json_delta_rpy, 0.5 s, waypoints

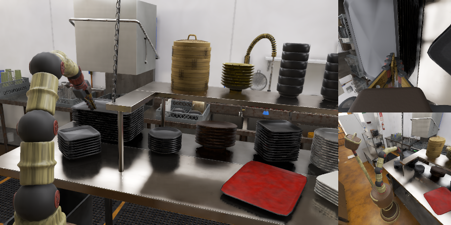R 815 103 204, 57 -12 -82, -80 17 -58, 0. Camera -683 -453 643, 96 7 -28, 9 -100 4

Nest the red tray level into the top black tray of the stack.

{"arm": {"position": {"x": -77.2, "y": -16.2, "z": 84.4}, "rotation": {"roll": -0.1, "pitch": -0.1, "yaw": 0.0}, "grip": 0.21}}
